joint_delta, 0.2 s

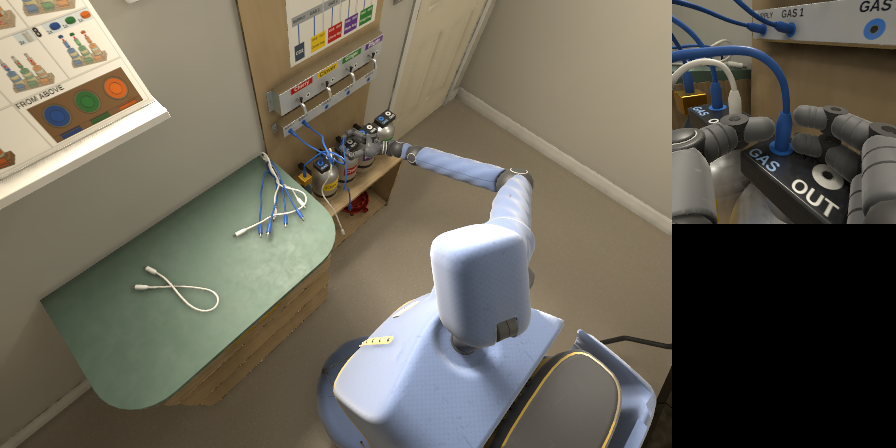R joints 18 65 -40 80 5 39 150, 854 -551 792, 76 65 -2, 65 -76 4, 16, tips 0 -21 159, 15 18 160, -15 19 160. Torso joints 640. Base. Camera 152 232 1950, 32 -36 -88, -69 -72 5

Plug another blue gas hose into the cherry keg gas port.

R499499501500502501500513t500494501i500507501m500507500 B500500500
